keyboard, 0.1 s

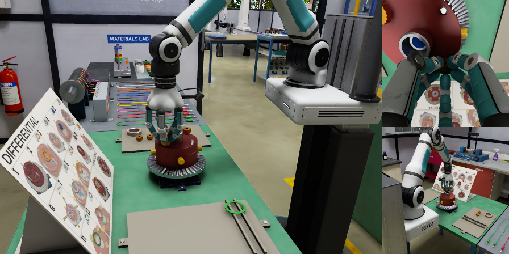R -66 364 833, 0 100 0, -69 0 -73, 17, tips 0 -17 147, 17 -6 147, 10 13 147, -9 13 146, -16 -6 147. Base. Camera 513, 1 37 93, 100 -2 0

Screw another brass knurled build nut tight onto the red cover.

> w1 e11 z2
